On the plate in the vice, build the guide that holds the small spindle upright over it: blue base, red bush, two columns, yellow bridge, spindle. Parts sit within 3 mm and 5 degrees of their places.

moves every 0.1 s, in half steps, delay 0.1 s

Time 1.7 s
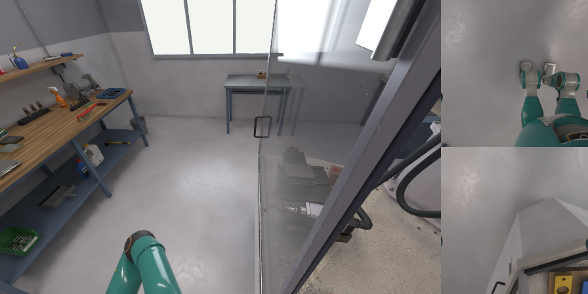C538 R504661192500600500473500596126t500425646i512574647m488574647e495638128 L473681266500600500528500404126t500575645i512426647m488426647e429652318

hold
R500496500 L500496500
R498488500e496486499 L498488500e512502502
R498476500e492474499 L498476500e518498503
R498466500e492464499 L500468500e516488500
R498458500e492460501 L500460500e514480498
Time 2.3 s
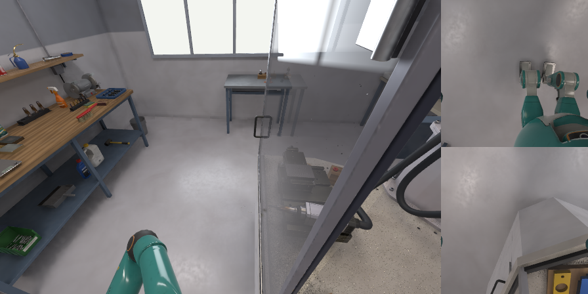C538 R504657192500600500473500596126t500425646i512574647m488574647e494635128 L472677266500600499528499404126t500575645i512426647m488426647e431652318

R498450500500500498500e489456505 L500450500500500498500e513472496
R500452500e491458505 L498450500e505466495
R500454500e492458503 L498454500e497458493
R500458500e492458501 L500458500e495456495
R500458500e492458501 L500458500e495456495
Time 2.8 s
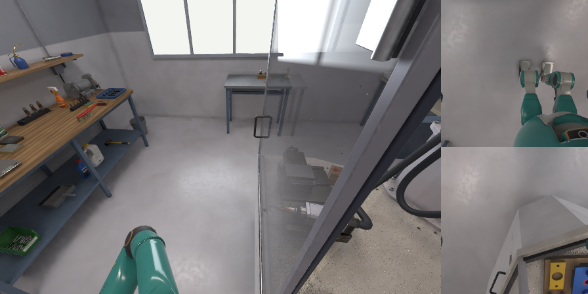C538 R504644192501600500473500596126t500425646i512574647m488574647e491624129 L472664266501600500528499404126t500575645i512426647m488426647e432644317

R500456500e492458501 L500458500e495456495
R500460500e492458499 L500460500e496458497
R498456500e492456501 L500456500e495454495
R498454500e492456501 L500452500e493452495
R498454500e492456501 L498454498e495454495
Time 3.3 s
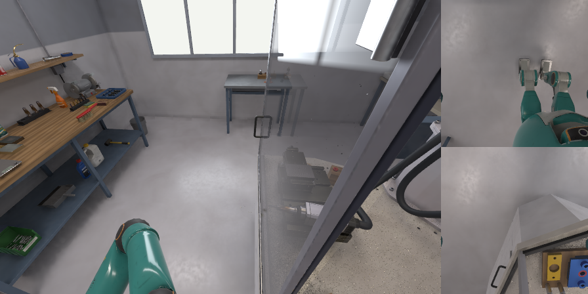C538 R503632192501600500473500596126t500425646i512574647m488574647e489612129 L472651266501600500528499404126t500575645i512426647m488426647e431631316

R500456500500500498500e492456501 L498458498e494456497
R500454500e492456501 L500456500e493456495
R500458500e492458501 L500456500500500498500e494456497
R500460500e492460499 L500458500e492458497
R500460500e492460501 L500460500e493458495
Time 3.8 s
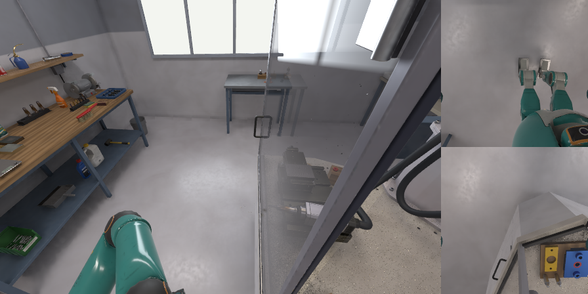C538 R503620192501600500473500596126t500425646i512574647m488574647e486600130 L472639265501600500528499404126t500575645i512426647m488426647e429619315

R500458500e490458501 L500460500e493458495
R502464500e492460501 L500464500e495462495
R504474501500500502500e490462499 L502472500500500502500e493464495
R504486503e492472499 L504486501e492474497
R506498503500500502500 L506498503500500502500
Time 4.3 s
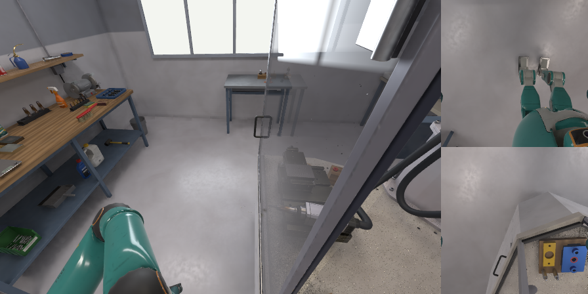C538 R503610192501600500473500596126t500425646i512574647m488574647e484589130 L472630265501600500528500404126t500575645i512426647m488426647e427608313

R506504501 L504504503500500502500
hold
R498494500
hold
hold
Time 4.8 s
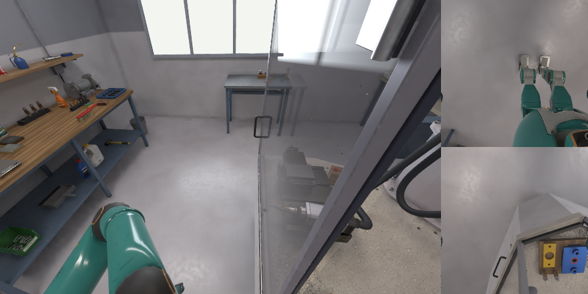C538 R504611192500600500473500596126t500425646i512574647m488574647e484588130 L473631266499600500528500404126t500575645i512426647m488426647e427607313

hold
hold
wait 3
Rt500501500i500499500m500499500 L484512514500496498500e472500514
Rt500510500i500490500m500490500 L466528527503492494500e445504529
Rt500512500i500488500m500488500 L445542543503488490500
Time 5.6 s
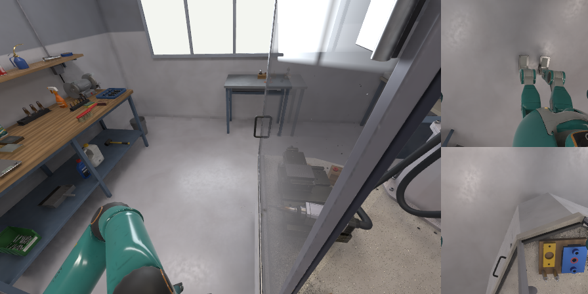C538 R504611192500600500473500596126t500425646i512573647m488573647e484588130 L472632267500600500529500404126t500575645i512426647m488426647e425607314

Rt500511499i500489499m500489499 L434552553503486490500
Rt500508499i500490499m500490499 L429560559505484491500
Rt500506500i500489500m500489500 L429558557506484489500
Rt500506500i500488500m500488500 L430556555506486489500
Rt500506500i500488500m500488500 L429558557505486491500
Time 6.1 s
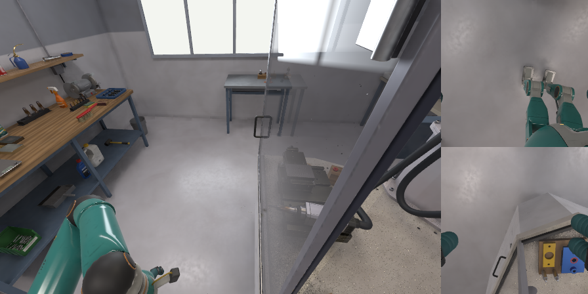C538 R504611192500600500473500596098t500441645i512556646m488556646e484588130 L455646280509599505541500409126t500575645i512426647m488426647e397614325

Rt500507500i500488500m500488500 L429558557505484491500
Rt500508500i500488500m500488500 L432556555505484491500e361522472
Rt500509500i500488500m500488500 L443546544503488492500e385522468
Rt500509500i500489500m500489500 L459534533503492494500
Rt500509500i500495500m500495500 L479516519503494496500
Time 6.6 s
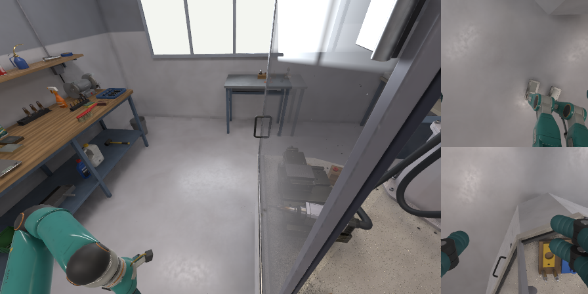C538 R504611192500600500473500596072t500450646i512540647m488540647e484588130 L438660294517598510552500415126t500575645i512426647m488426647e361620320

Rt500509500i500496500m500496500 L493504507
Rt500511500
Rt500505499i500494499m500494499
Rt500503500i500499500m500499500
Rt500504500i500497500m500497500
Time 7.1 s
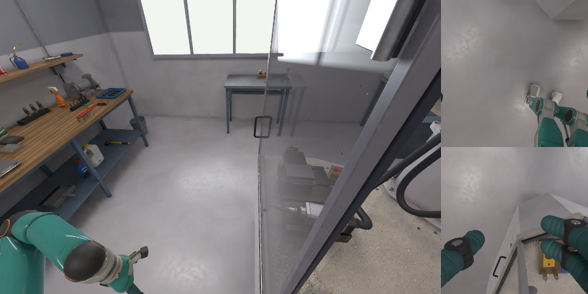C538 R504611192500600500473500596048t500465645i512530646m488530646e484588130 L434663297519597512555500417126t500575645i512426647m488426647e355621318

Rt500503500i500502500m500502500
Rt500505499i500497499m500497499 B500502499
Rt500501500i500502500m500502500 B500504498
B499505498
B499506498
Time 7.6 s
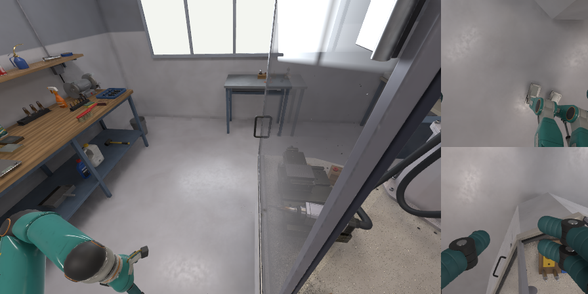C538 R504611192500600500473500596042t500469645i512528646m488528646e484588131 L434663297519597512555500416126t500575645i512426647m488426647e355621319

B499508497
B499509496
B499510496
B499512495
B499514494
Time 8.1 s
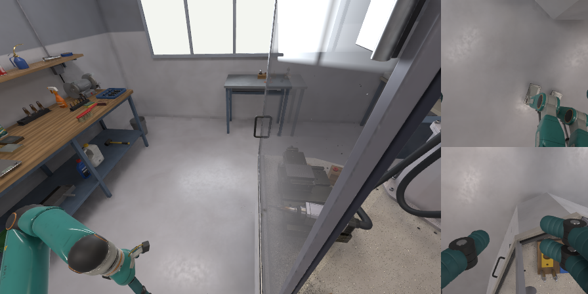C538 R502611195500600500474500597045t500469645i512531646m488531646e481588134 L433663301519597512554500416126t500575645i512426647m488426647e355621323

B499515494
B499516494
B499517493
B499518492
B498519492
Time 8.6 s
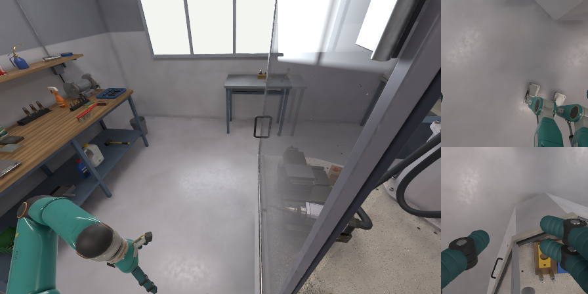C538 R500611201500600500477500597045t500469645i512531646m488531646e477588140 L433663308519597511552500415126t500575645i512426647m488426647e356621332

B498521492
B498522491
B498524490
B498525490
B498526490
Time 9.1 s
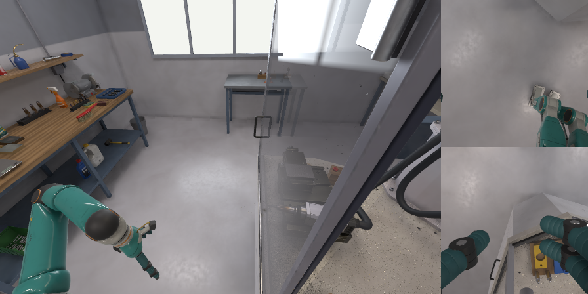C538 R496611208500600500480500598045t500469645i512531646m488531646e471588148 L433663318519597511549500413126t500575645i512426647m488426647e356621344

B498526489
B498527488
B498529488
B497530488
B497531487
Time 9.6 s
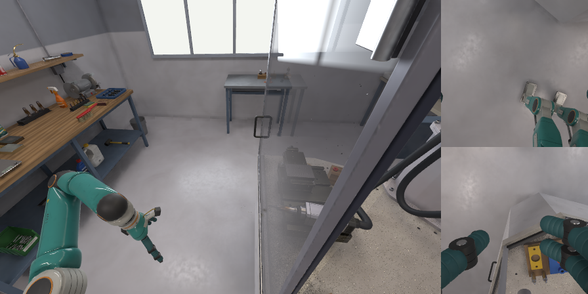C538 R492611218500600500484500599045t500469645i512531646m488531646e464588159 L434663330520597510545500411126t500575645i512426647m488426647e358621360

B497532487
B498533487
B498534486
L502502500 B497534486
B497535486
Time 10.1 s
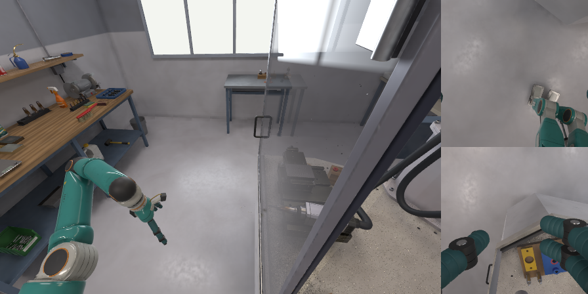C538 R487611228500600500489500599045t500469645i512531646m488531646e457588172 L434663343520597509541500409126t500575645i512426647m488426647e361621378

B497536485
B497537485
B497537485
B497537485
B497538484
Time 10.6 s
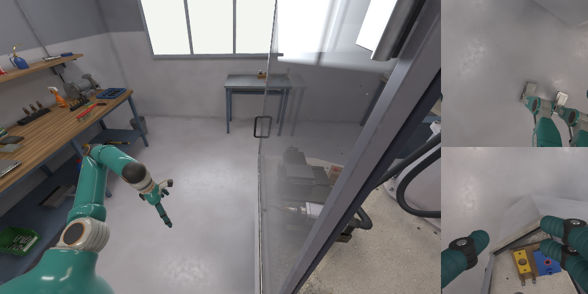C538 R483611242500600500494500600045t500469645i512531646m488531646e449588187 L437663359521597508536500407126t500575645i512426647m488426647e365621398

B497539484
L500500502 B497539484
B497540484
B497540483
B497540483
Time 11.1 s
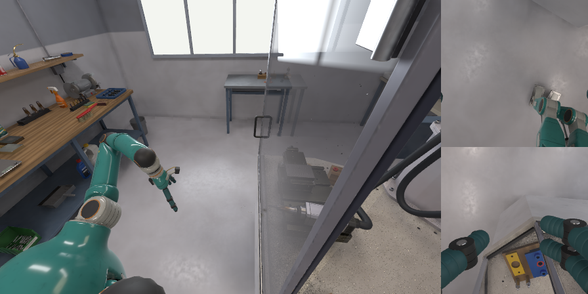C538 R478611258500600500501500600045t500469645i512531646m488531646e442588204 L440663378521598506530500405126t500575645i512426647m488426647e370621420

B497540483
B497541483
B497541483
B497541484
B497542483
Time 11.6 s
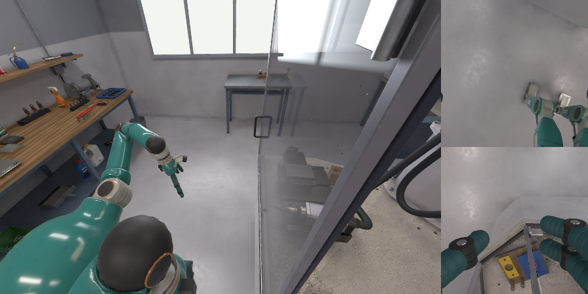C538 R475611273500600500507500600045t500469645i512531646m488531646e435588222 L445663396522597505523500403126t500575645i512426647m488426647e378621442

B497541483
B497541483
B497541483
B497541483
B496541483
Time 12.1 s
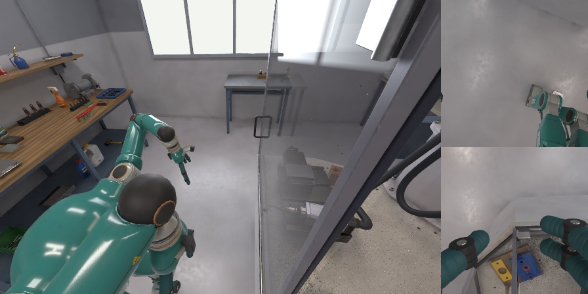C538 R473611289500600500514500599045t500469645i512531646m488531646e430588240 L451663413522597504517500401126t500575645i512426647m488426647e387621464

B496541484
B497540484
B497540484
B497539484
B497539484
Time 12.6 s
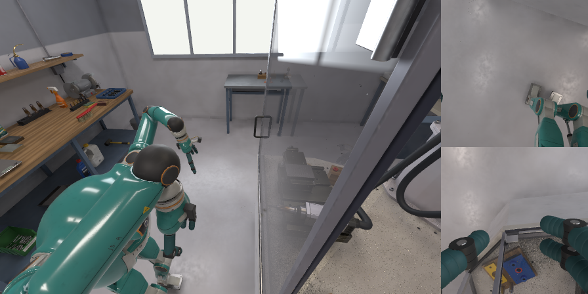C538 R472611305500600500520500598045t500469645i512531646m488531646e425587259 L457663431522597502511500401126t500575645i512426647m488426647e397621485

B497538484
B497538484
B497537485
B497537485
B498536485
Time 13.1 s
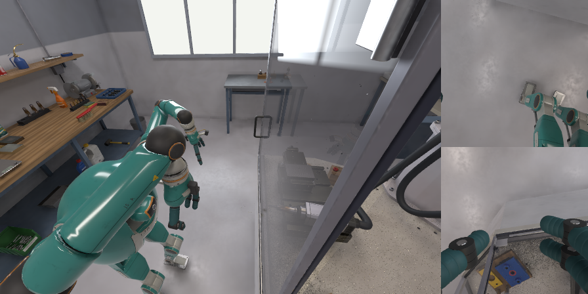C538 R472611320500600500526500597045t500469645i512531646m488531646e423588277 L465663446522597501505500400126t500575645i512426647m488426647e408621504

B498536485
B497535486
B497534486
B497533486
B497532487
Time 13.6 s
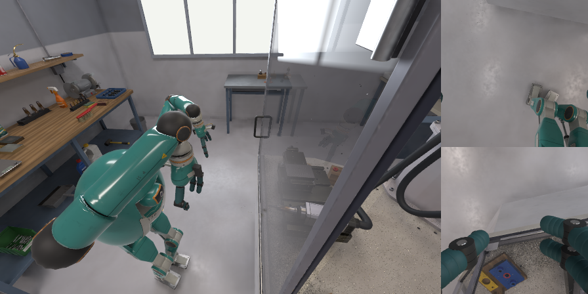C538 R473611333500600500531500595045t500469645i512531646m488531646e421588294 L472663459522598500500500400126t500575645i512426647m488426647e419621521

B498531487
B498531487
B498530488
B497528489
B497527489
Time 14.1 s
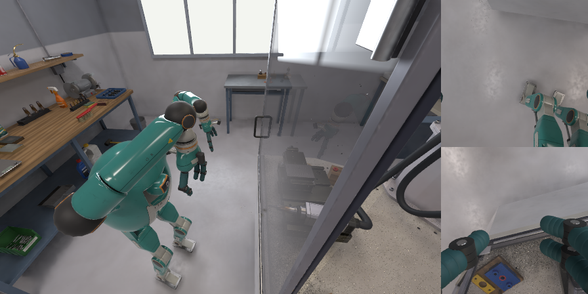C538 R474611346500600500536500593045t500469645i512531646m488531646e420588308 L480663472522598499494500400126t500575645i512426647m488426647e429621536

B498527489
B498525489
R502500500 B498524490
B498523491
B498522491
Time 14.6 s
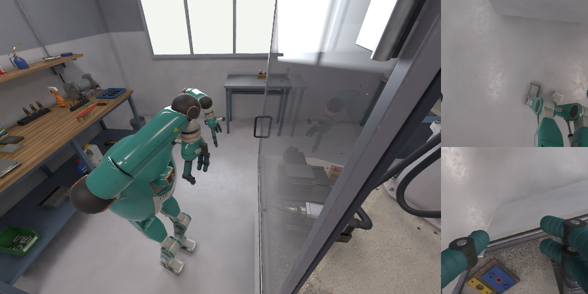C538 R475611356500600500540500592045t500469645i512531646m488531646e420588321 L487663482522598498490500400126t500575645i512426647m488426647e439621547

B498521491
B499520492
B499518493
B499516493
B498515494
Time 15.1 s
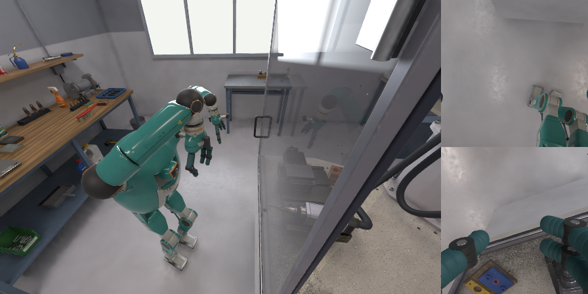C538 R476610363500600500542500591045t500469645i512531646m488531646e421587330 L492663489522597497487500401126t500575645i512426647m488426647e446621556

B498514494
B499513495
B499512495
B499510496
B499508496
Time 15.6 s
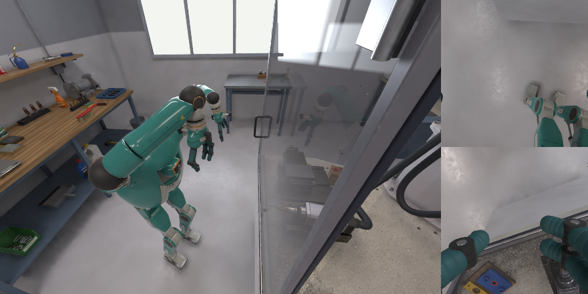C538 R478610369500600500544500590045t500469645i512531646m488531646e421587337 L496663494522597496485500401126t500575645i512426647m488426647e451621562

B500507497
B500506498
B500505498
hold
B500501499
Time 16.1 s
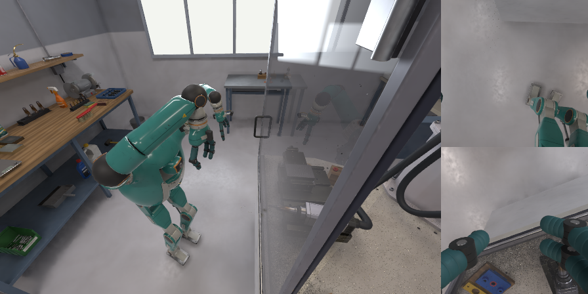C538 R478611372500600500545500589045t500469645i512531646m488531646e421587340 L498663497522598496484500401126t500575645i512426647m488426647e454621565

B499501500
B497503499
B495506497
B493509495
B491512494
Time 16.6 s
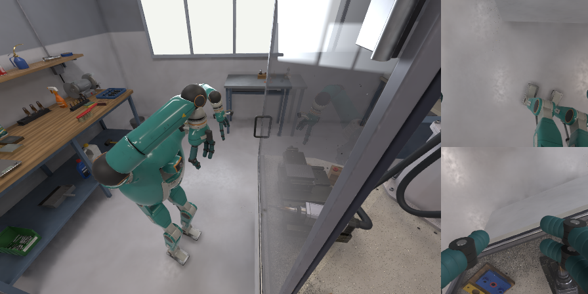C538 R478611372500600500546500589045t500469645i512531646m488531646e420588342 L498663497522598496484500401126t500575645i512426647m488426647e454621566

B489514493
B487517491
B485520489
B483523488
B481525487
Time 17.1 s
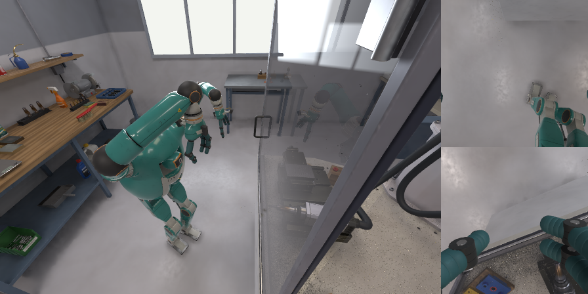C538 R473611380500600500549500587045t500469645i512531646m488531646e415587351 L498663505522598496480500402126t500575645i512426647m488426647e456621575

B479527486
B477529485
B476530484
B475532483
B474535482
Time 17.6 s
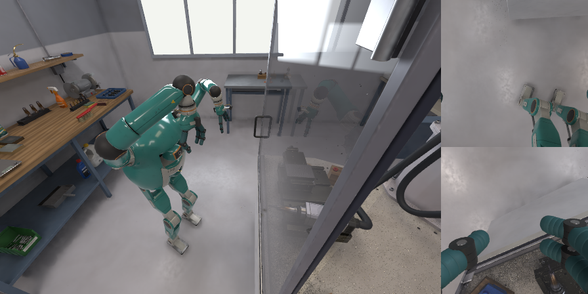C538 R467611394500600500553500585045t500469645i512531646m488531646e407587369 L497663517522598495476500403126t500575645i512426647m488426647e460621590

B473537481
B472537481
B471538480
B470539480
B470540479
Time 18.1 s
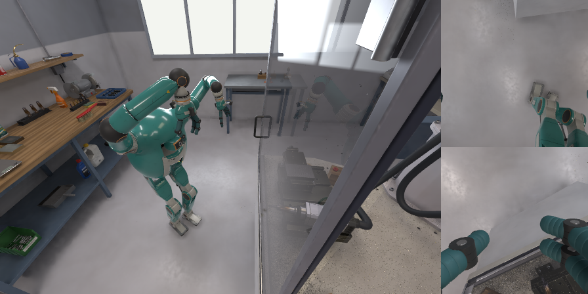C538 R460610413500600500559500581045t500469645i512531646m488531646e398587393 L499663534521598493469500405126t500575645i512426647m488426647e467621610

B470540479
B470540479
B469540479
B469540479
B470539480
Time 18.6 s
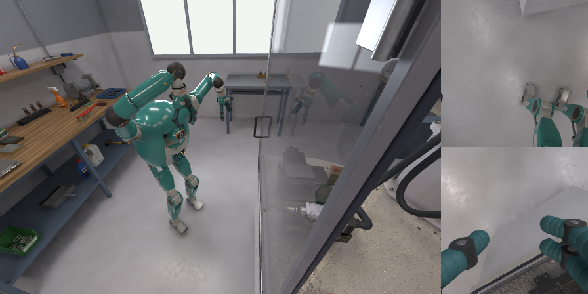C538 R452611437500600500566500575045t500469645i512531646m488531646e389588420 L501663554520598491461500408126t500575645i512426647m488426647e475621631

B471538480
B472537481
B473535481
B474534482
B475533483
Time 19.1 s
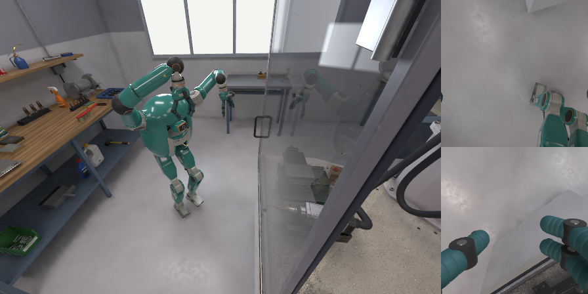C538 R447610459500600500571500570045t500469645i512531646m488531646e383588447 L505663571520598490454500411126t500575645i512426647m488426647e485621650

B476531484
B477530484
B479527486
B481524487
B483522488
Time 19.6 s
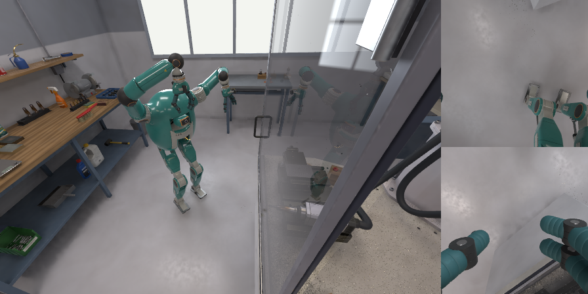C538 R444610477500600500575500566045t500469645i512531646m488531646e380587468 L509663586519597488448500414126t500575645i512426647m488426647e494621665

B485520490
B487517492
B489514492
B491511494
B493509495
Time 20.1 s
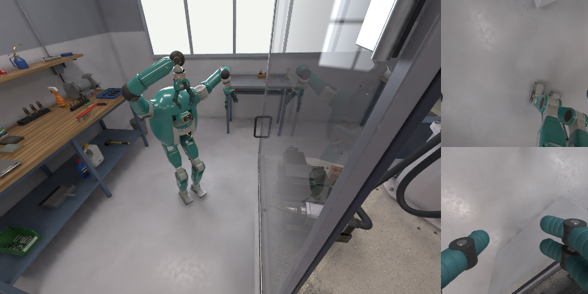C538 R443610488500600500578500563045t500469645i512531646m488531646e378587482 L512663594518597488445500416126t500575645i512426647m488426647e500621674

B496506497
hold
hold
hold
hold
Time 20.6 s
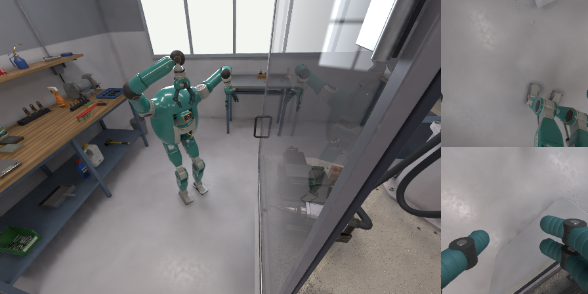C538 R443610491500600500578500562045t500469645i512531646m488531646e378587485 L513663596518597487444500417126t500575645i512426647m488426647e501621676

hold
hold
hold
hold
R518512505497496493500e499494504
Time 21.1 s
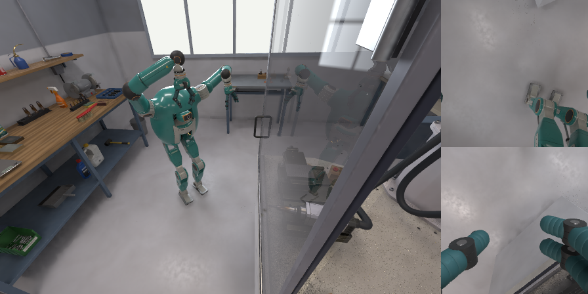C538 R443610490500600500578500562045t500469645i512531646m488531646e378587485 L513663596518597487444500417126t500575645i512426647m488426647e501621676

R539526512494490487500e501492506
R556540518490484482500e508500501
R568550520487482478500
R574554521485480476500
R576554523486480474500
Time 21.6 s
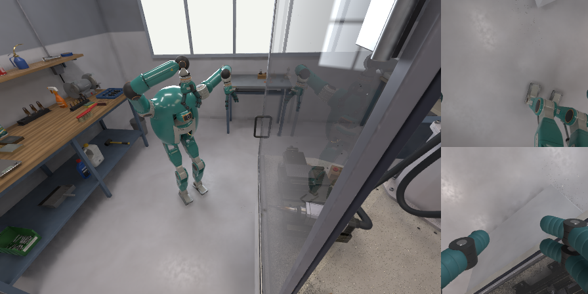C538 R453617493510599495572496569045t500469645i512531646m488531646e379588485 L513663596518597487444500417126t500575645i512426647m488426647e501621676

R576554523488480474500
R576554523488478474500
R576556521488478474500
R576554521487480476500
R576554521485480476500
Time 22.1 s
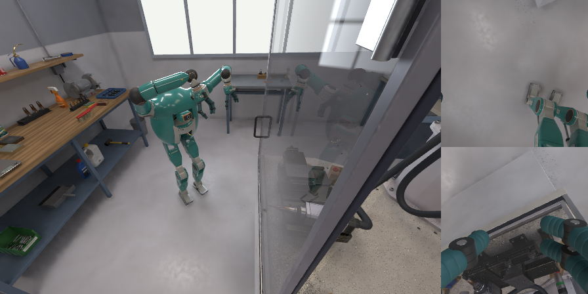C538 R476633499537592486554491584045t500469645i512531646m488531646e386594482 L513663596518597488444500417126t500575645i512426647m488426647e501621676

R576556523486480474500
R576556521486480474500
R574556521488480474500e535528499
R574556521488480474500e536530501
R576556519486480474500e542542500 Le500500500
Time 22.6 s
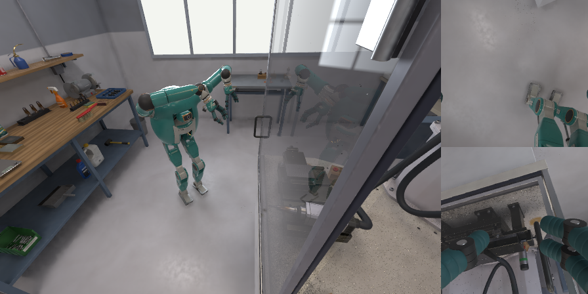C538 R498648505560578484535492593045t500469645i512531646m488531646e396602481 L513663596518597488444500417126t500575645i512426647m488426647e501621676

R576556519486480474500e542550500
R576550519486480474500
R561550515489484480500
R545534510492488485500
R525516506495492491500
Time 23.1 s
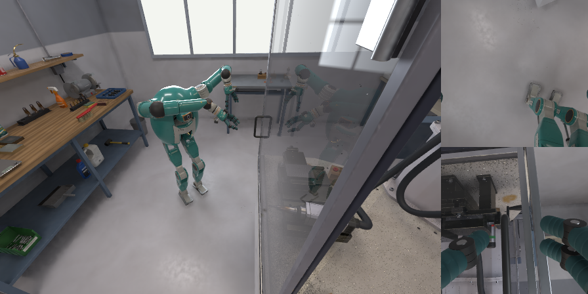C538 R518662510578562488517499599045t500469645i512531646m488531646e408615483 L513664596518598488444500417126t500575645i512426647m488426647e501620676

hold
hold
hold
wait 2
R500500498
R501500496
